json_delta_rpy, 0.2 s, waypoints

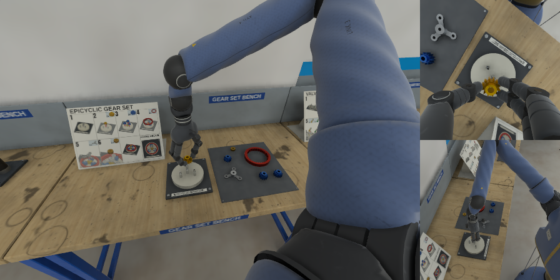R 599 -240 120, 0 0 -100, -14 99 0, 30, tips 0 -27 176, 15 25 178, -15 26 178. Head -33 37. Camera 129 -53 589, 67 -43 -60, -54 -84 0

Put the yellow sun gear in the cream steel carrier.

{"arm": {"position": {"x": -0.1, "y": 3.8, "z": -0.5}, "grip": 0.10, "thumb": {"thumb_x": 0.0, "thumb_y": 7.2, "thumb_z": -2.1}, "index": {"index_x": 0.0, "index_y": -6.2, "index_z": -1.9}, "middle": {"middle_x": 0.0, "middle_y": -5.3, "middle_z": -1.2}}}
